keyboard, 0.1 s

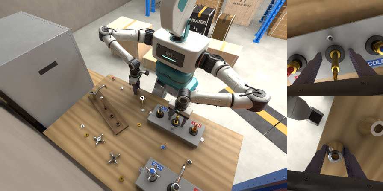R -75 851 740, 0 100 0, -34 0 -94, 47. L 182 812 445, 0 100 0, -79 0 61, 76. Base. Camera 870, -2 78 63, 100 3 0

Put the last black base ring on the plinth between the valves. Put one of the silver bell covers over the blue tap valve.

R> d3 r11 s5 x11 L> r15
